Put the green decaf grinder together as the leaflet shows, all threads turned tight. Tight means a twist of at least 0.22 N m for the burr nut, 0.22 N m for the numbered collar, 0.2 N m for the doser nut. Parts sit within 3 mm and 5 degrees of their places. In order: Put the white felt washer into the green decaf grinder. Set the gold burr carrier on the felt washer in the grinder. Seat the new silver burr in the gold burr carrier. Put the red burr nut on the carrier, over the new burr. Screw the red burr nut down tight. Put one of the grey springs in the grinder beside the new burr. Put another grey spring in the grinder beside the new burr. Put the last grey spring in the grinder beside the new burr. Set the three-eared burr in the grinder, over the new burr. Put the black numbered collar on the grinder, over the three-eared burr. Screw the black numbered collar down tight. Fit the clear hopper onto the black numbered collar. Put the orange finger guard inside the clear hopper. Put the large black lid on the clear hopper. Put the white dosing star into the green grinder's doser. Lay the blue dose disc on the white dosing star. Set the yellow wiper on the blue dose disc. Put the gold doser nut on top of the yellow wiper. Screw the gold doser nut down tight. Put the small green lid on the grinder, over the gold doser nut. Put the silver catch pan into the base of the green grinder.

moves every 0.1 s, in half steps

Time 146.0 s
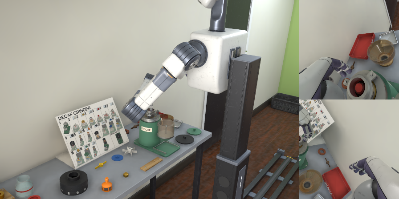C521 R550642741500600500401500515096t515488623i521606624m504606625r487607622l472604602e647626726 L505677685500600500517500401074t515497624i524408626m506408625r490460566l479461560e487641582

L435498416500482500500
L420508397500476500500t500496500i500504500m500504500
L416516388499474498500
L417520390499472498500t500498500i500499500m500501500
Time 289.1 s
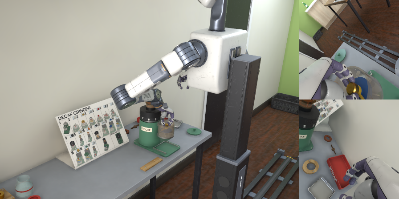C521 R563668753500600500400500507027t515526624i524567625m507567625r490540566l479539560e657631713 L531698668495600504416498445020t517471624i524436625m507436625r490457556l478458551e475627586

L498498501502460499500t500503500i500497500m500497500e524534453
L499500498503420497500t500504500i500496500m500496500
L502502496505394496500e586588400
L502500496506386495500i500498500r500500501l500500501
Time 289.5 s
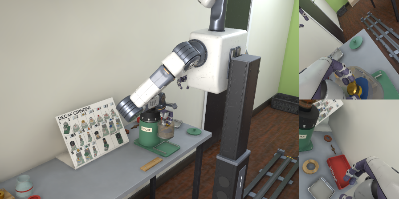C521 R563668753500600500400500507027t515526624i524567625m507567625r490540566l479539560e657631713 L531698668496600503455501411028t517475624i524432625m507432625r490458556l478458551e483636575

L503500497507384497500t499501500i500498500m500499500r500501504l500501501
L502500499506382498500m500499500r500501503l501502505
L503500500502380496500r500501506l500501503
L501500502501382494500l501501505e665562504
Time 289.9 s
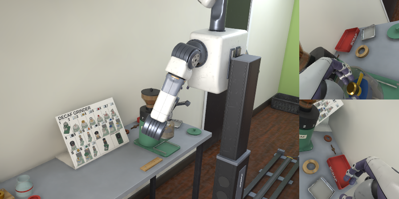C521 R563668753500600500400500507027t515526624i524567625m507567625r490540566l479539560e657631713 L531698668497600503530504405030t516476624i524431625m507431625r490460561l478460555e511653564

L501502502498382494500t499500500r500500504l501501504e654546533
L501502502497382493500t499496500i500503500m500504500r500500504l501501504e637532556
L501500502496382495500
L502500503499386498500t500496500i500504500m500504500e622510579
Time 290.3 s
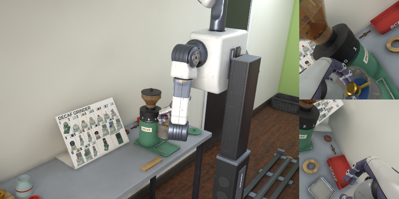C521 R563668753500600500400500507027t515526624i524567625m507567625r490540566l479539560e657631713 L531698668501600501589500454024t515473624i524433625m507434625r490460566l479461559e538660572

L504500502498422501500t500496500i500504500m500505500
L503500500498462501500t500496500
L499500498t500501500i500501500m499500500
Lt501495498i499501499m499503498r500500499
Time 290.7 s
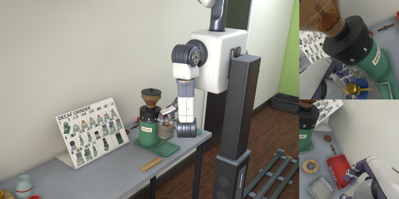C521 R563668753500600500400500507027t515526624i524567625m507567625r490540566l479539560e657631713 L531698669500600501597500478023t515473625i524435625m506434626r490460566l479461559e549660580

Lt502488497i499504499m499506497r500500497l500500498
L500500500500506500500t501487497l501500497
L498500501500540500500i499505499r500500497
L497500502500580500500i499506498r500500497l501499497
